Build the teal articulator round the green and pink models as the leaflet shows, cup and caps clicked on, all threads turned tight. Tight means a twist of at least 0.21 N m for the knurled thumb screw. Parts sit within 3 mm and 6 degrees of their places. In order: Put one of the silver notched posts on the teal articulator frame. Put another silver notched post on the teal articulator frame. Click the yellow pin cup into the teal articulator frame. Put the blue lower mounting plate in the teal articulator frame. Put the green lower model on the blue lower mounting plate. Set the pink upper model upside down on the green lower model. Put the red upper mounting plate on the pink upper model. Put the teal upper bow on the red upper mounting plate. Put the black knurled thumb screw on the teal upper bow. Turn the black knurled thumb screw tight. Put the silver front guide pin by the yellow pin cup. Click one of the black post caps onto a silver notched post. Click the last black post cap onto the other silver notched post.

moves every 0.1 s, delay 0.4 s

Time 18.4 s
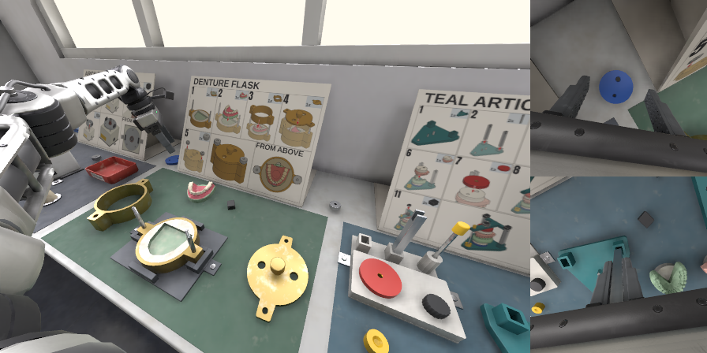C534 R606559260500600500584500446012e623519191 L421567395528595512540500408076e413522316

R501505499
R500505499
R500505500
R500505500
R500505500
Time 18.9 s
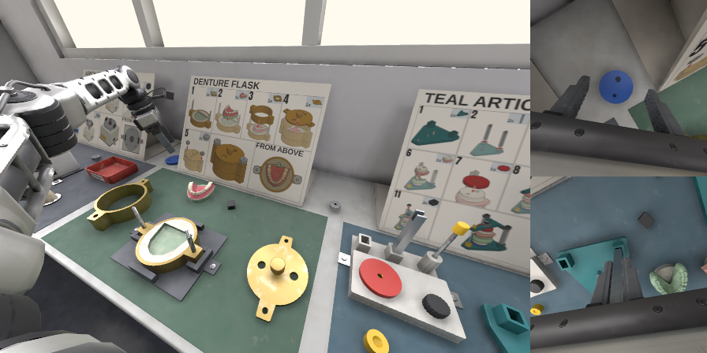C534 R607560259500600500584500446012e623520191 L421567395528595512540500408076e413522316

R500504500
R500504500
R500505500
R500505500
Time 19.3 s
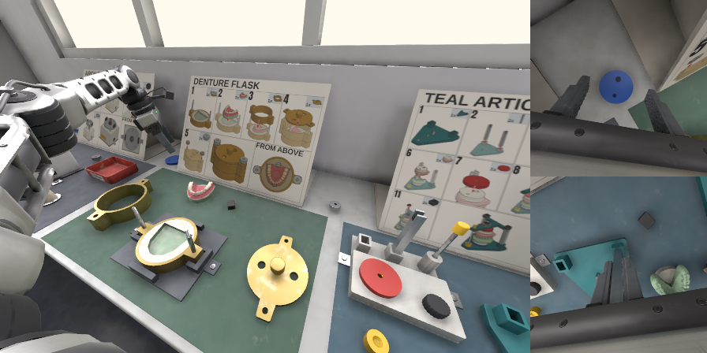C534 R607563259500600500584500446012e623520190 L421567395528595512540500408076e413522316

R500505500
R500505500
R500504500
R500503500
